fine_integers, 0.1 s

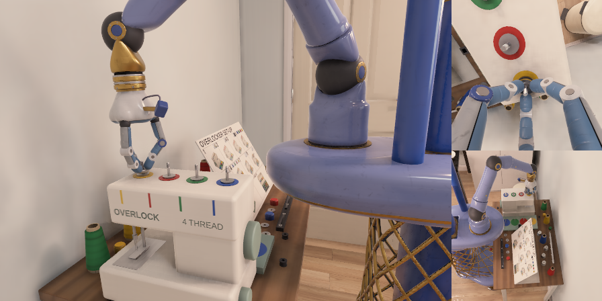R 445 284 264, -1 -1 -100, 77 64 -2, 11, tips 0 -13 145, 12 6 145, -13 6 145. Base. Camera 93 743 414, 33 -92 -23, -94 -33 -4
44506,28429,26394,-13377,-28358,288,1133,0,-1287,14527,1243,647,14527,-1274,608,14496,0,0,0

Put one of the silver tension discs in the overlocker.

44512,28447,25968,-13382,-28360,269,0,0,-908,14351,648,379,14210,-725,399,14257,21,10,1
